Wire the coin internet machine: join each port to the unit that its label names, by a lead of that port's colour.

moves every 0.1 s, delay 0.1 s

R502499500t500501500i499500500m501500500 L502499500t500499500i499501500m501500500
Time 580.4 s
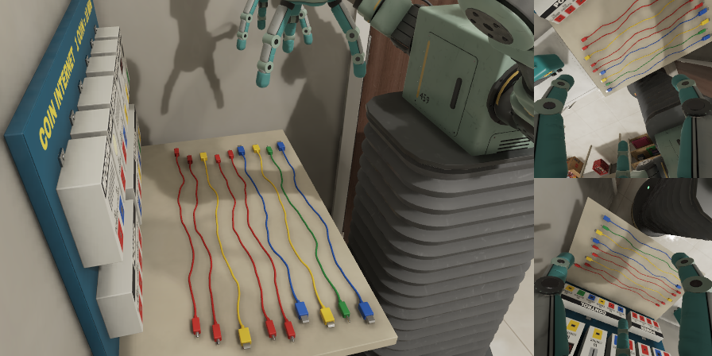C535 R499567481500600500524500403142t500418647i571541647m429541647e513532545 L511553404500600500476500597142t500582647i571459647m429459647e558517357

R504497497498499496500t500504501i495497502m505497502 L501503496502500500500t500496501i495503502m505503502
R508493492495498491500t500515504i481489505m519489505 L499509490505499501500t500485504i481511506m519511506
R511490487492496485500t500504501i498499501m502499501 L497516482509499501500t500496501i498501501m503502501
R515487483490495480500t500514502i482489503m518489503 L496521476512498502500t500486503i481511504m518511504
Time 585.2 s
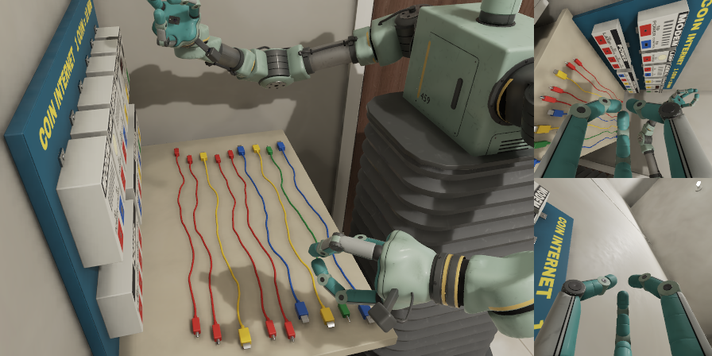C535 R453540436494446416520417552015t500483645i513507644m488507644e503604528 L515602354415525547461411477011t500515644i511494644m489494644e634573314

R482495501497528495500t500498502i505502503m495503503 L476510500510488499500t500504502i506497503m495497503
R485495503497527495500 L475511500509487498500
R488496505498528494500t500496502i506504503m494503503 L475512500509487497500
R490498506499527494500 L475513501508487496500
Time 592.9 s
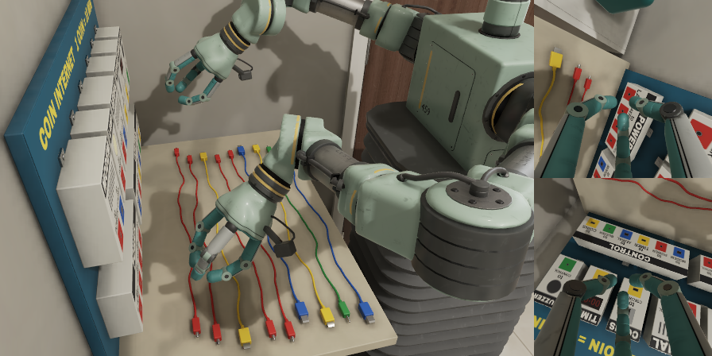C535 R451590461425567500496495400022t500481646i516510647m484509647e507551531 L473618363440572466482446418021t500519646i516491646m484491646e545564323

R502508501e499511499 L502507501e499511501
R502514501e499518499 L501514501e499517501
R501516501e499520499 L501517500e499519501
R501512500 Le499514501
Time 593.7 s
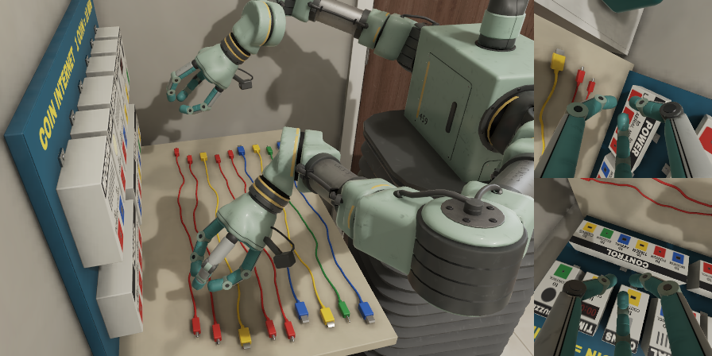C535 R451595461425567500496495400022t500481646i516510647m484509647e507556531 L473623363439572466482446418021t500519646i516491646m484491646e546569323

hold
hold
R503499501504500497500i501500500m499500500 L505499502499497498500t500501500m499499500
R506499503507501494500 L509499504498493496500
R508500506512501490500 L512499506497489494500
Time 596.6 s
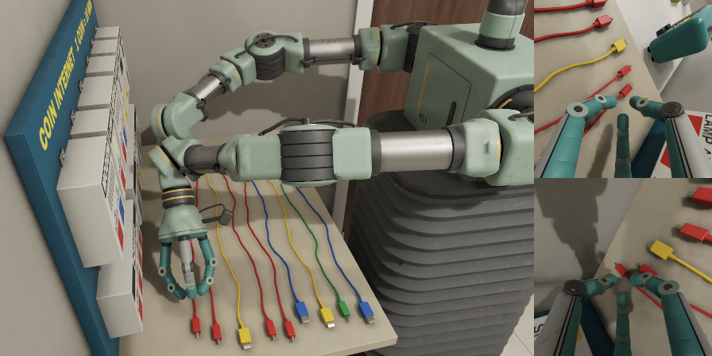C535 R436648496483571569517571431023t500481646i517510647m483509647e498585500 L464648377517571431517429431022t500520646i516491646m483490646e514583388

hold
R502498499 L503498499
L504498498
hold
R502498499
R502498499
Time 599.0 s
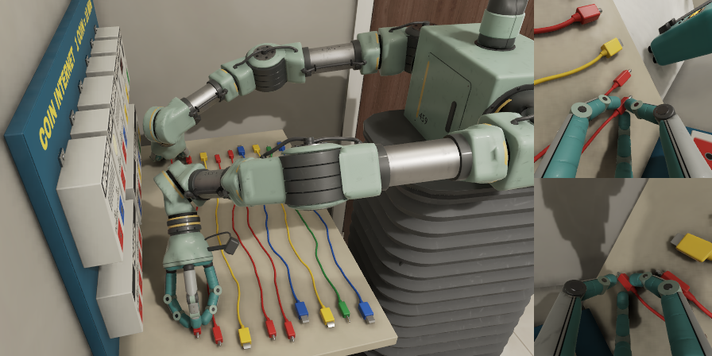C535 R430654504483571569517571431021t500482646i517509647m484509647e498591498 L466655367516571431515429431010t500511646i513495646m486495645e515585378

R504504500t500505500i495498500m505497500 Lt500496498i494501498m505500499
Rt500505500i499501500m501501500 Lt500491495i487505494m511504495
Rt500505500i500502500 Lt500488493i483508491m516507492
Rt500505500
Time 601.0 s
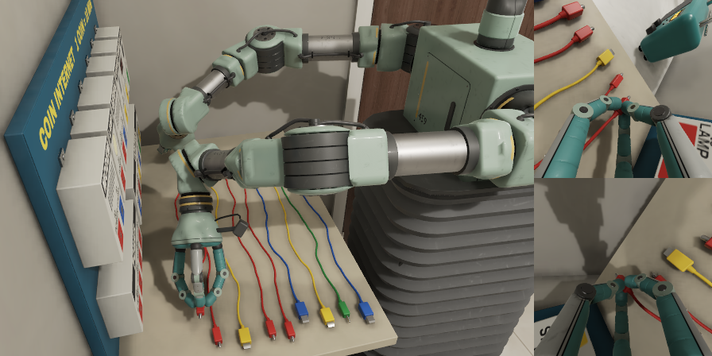C535 R435645500473570566526572435004t500495644i512504646m488504646e498582510 L469645371505570428505428431004t500505644i512496645m488495645e516574373

R529489471502474501500 L514489520498526500500
R527490469502474501500i482494490m518494490 L512490520498526500500
R526489468502474501500 L511490519498526500500
R523489467501474501500 L508489519499526500500
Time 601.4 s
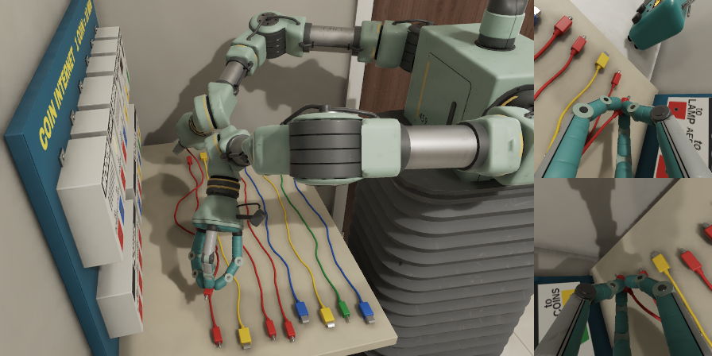C535 R443641493455568558541574446004t500495644i512504646m488504646e500577518 L473641377486568428487427433004t500505644i512496645m488495645e518568369

R520489466501474501500 L506489519499525501500
R517489464501474500500 L503489518499525501500
R515489463501474500500 L501489518499526501500
R513488462500473500500t500506497m519494490 L499489518499526500500e504509483
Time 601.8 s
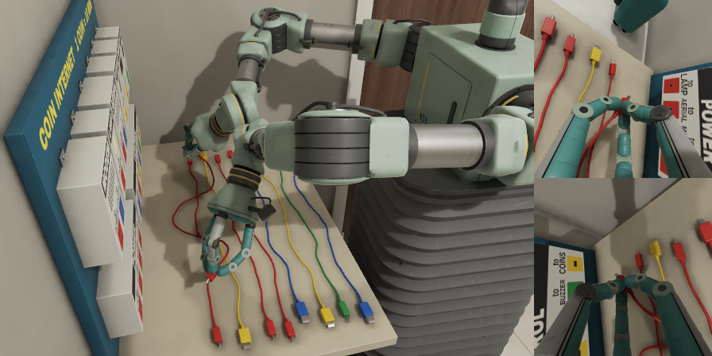C535 R449638482440567545553575460004t500495644i512505646m488504646e500576520 L474638383467567433470426440004t500505644i512496645m488495645e519566366

R513489461500473501500 L498489519500526500500
R513489460500473501500i481495489m519494489 L498489520500526501500
R513489459500474501500 L497489520499526501500
R512489458500474501500m519495489 L497489521499526502500
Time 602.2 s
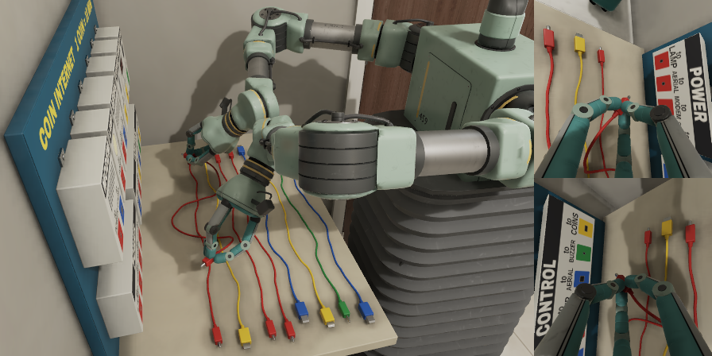C535 R452635470430566527562575476004t500495645i512505646m488504646e501576521 L473635389450566444456425451004t500505644i512496645m488495645e521567361

R511489458500474502500 L495489521499526501500
R507490458500473502500t500505497i482495490 L491490521499526502500
R501490457500473503500 L486491520499526502500
R493493458500474503500 L479493518499525502500
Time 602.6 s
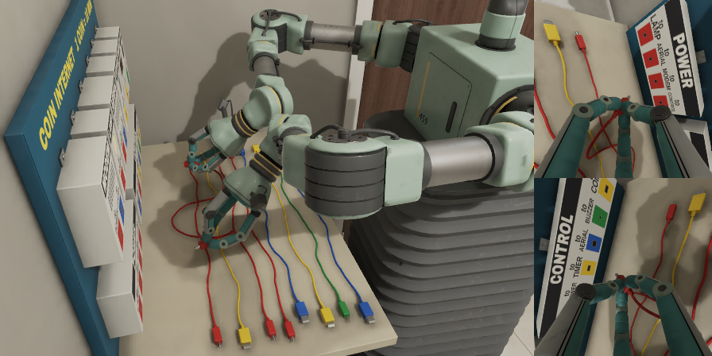C535 R455633457425565508565576494004t500495644i511505646m488505646e500577521 L470633396436565459445424465004t500505644i512496645m488495645e522570356

R485495459500476503500 L472496514499523502500
R477500465500480502500 L465500508499519503500
R470503472500485502500i481496489 L462503502500515503500
R469504480499490502500 L464504497500510502500
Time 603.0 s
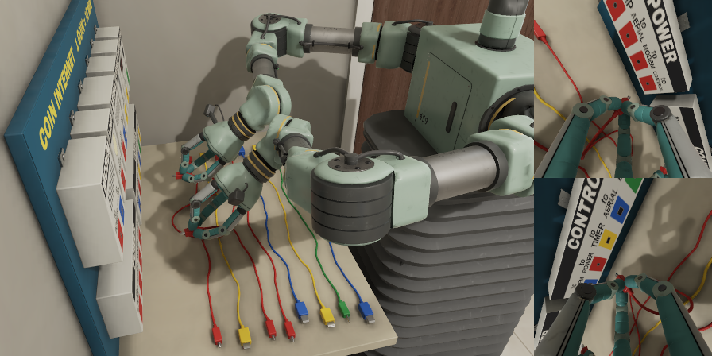C535 R452631444424563488563577510004t500495644i512505646m488504646e500580520 L463631401427564475440423480004t500505644i512496645m488495645e524576351

R471504487m520495489 L470504495
R480502493t500504498 L480502496
hold
hold
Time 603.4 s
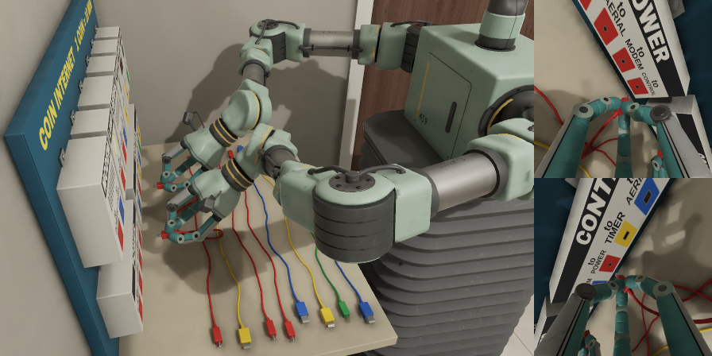C535 R442633439424562482561578515004t500495644i511505646m488505646e500582518 L452633400425563481439422485004t500505644i512496645m488495645e525580349

hold
hold
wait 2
Ri480496489 L500499500
R501500501t500503498
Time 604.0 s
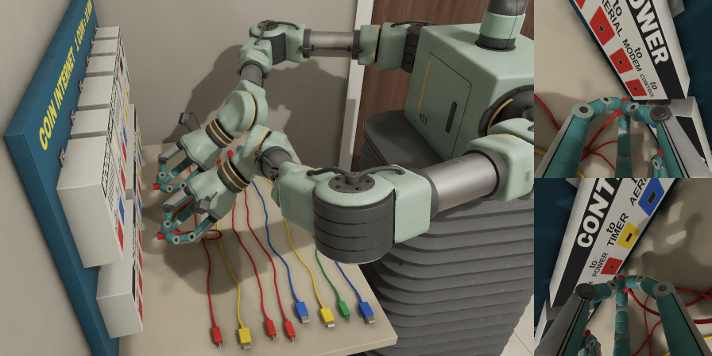C535 R441633439424562481560578515005t500495644i511505646m488505646e500583518 L451633400424563481439422485004t500505644i512496645m488495645e525580349

hold
Rm521496488
Rt500503499
hold
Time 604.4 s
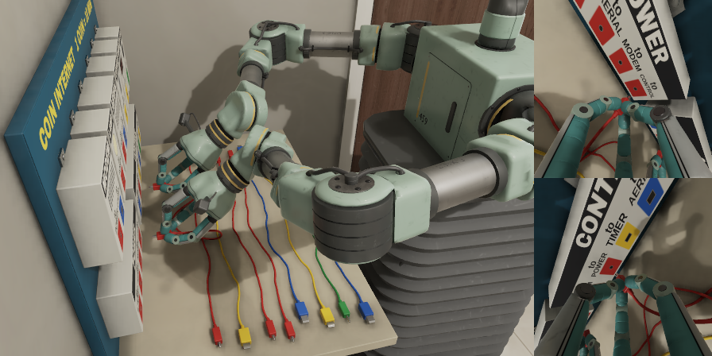C535 R441633439424562481560578515005t500494644i511505646m488505646e500583518 L451633400424563481439422485004t500505644i512496645m488495645e525580349

hold
R498498499501501497500 L497498500
R494497499502501495500 L492498499499499499500
R491496497502501495500 L489498498
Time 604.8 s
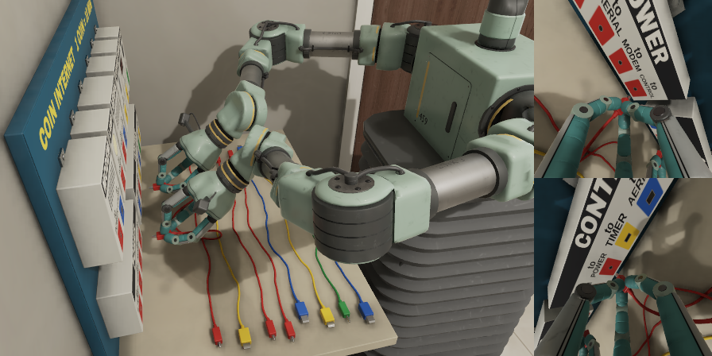C535 R441634439424563482561578515005t500494645i511505646m488505646e500583518 L450633400424563481439422485004t500505644i512496645m488495645e524580349

R491497497 L489498497
R492498497t500502499 L491498497
R493498498 L492498498
R493498499 L493498498
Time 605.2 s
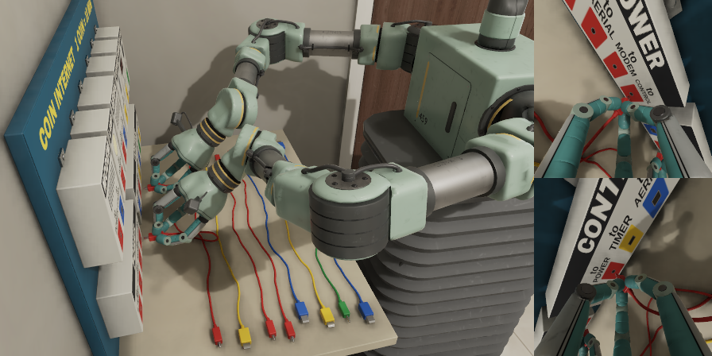C535 R438633438427566483564575516005t500494645i511505646m488505646e499581515 L447633399425563480439423485004t500505644i512496645m488495645e524580351

R493498499 L494499498
R494499499 L495499498
R494499499 L494499498
R495499500 L495499498500500501500
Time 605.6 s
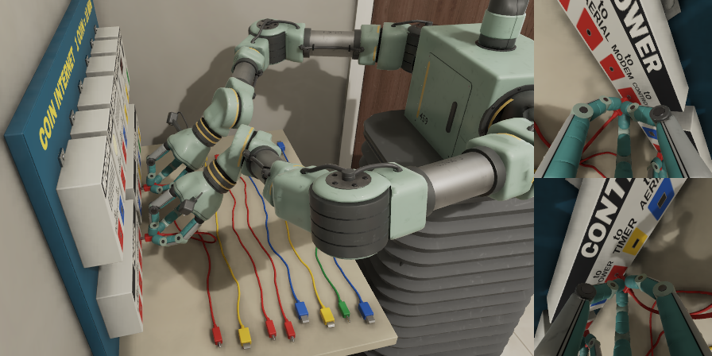C535 R436633438427566483564575516005t500494645i511505646m488505646e499581514 L445633399425563480439423485004t500504644i511495645m488495645e524580351

Ri479496488m521495488
hold
hold
R496500500 L496499497t500494497i484508491m515507491
R495499499 L495499497
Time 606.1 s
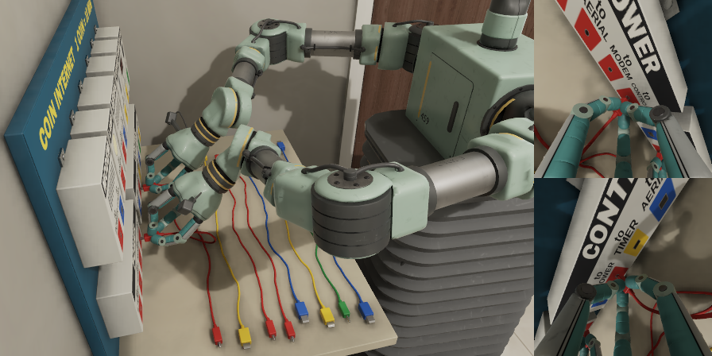C535 R435633438427566483564575516005t500495644i511506646m488506646e499581514 L445633399425563480439422485003t500504643i511495645m488495645e524580351

R493499499 L493499496
R491499499 L492499496
R490500499 L492500496
R490500500 L491500496
